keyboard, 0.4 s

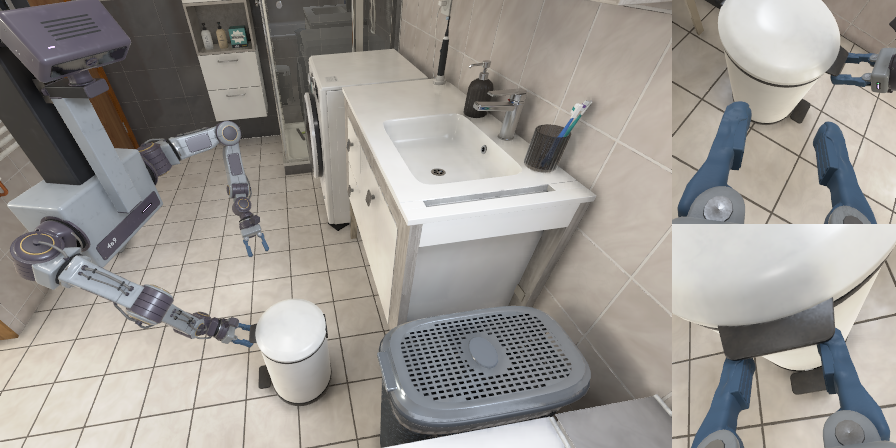R -351 1040 637, 76 64 12, 15 0 -99, 45. L -327 858 878, 35 64 -68, -89 0 -46, 46. Base. Camera 1387, -3 65 76, 100 4 0

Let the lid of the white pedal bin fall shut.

R> a64 r19 s9
